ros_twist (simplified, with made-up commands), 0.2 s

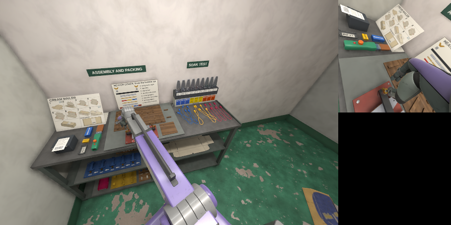R 761 -59 942, 0 0 -100, 99 12 0, 22, tips 14 30 122, 21 63 123, 4 71 123, -12 67 119, -28 65 108. Base. Camera 21 114 1618, 59 -52 -62, -66 -75 0

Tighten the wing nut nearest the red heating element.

twist: {linear: {x: -0.002, y: 0.001, z: 0.090}, angular: {x: 0.00, y: 0.00, z: 0.00}}
gripper: {position: 0.041}
thumb: {thumb_x: 0.002, thumb_y: -0.034, thumb_z: 0.000}
index: {index_x: -0.003, index_y: 0.040, index_z: -0.001}
middle: {middle_x: -0.003, middle_y: 0.036, middle_z: 0.002}
ring: {ring_x: 0.001, ring_y: 0.033, ring_z: 0.000}
little: {little_x: 0.003, little_y: 0.029, little_z: -0.001}
cmd_vel: {linear: {x: 0.000, y: 0.000}, angular: {z: 0.00}}
